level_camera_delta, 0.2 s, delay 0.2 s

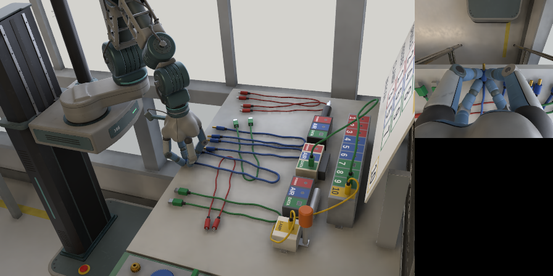R -149 755 942, 0 100 0, 92 0 39, 17, tips 0 -17 157, 17 0 156, 0 19 156, -17 0 156. Base. Camera 1634, -7 59 81, 99 12 0

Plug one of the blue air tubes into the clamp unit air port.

R485503506494500486501t500499500i500500500m500500500 B500500500
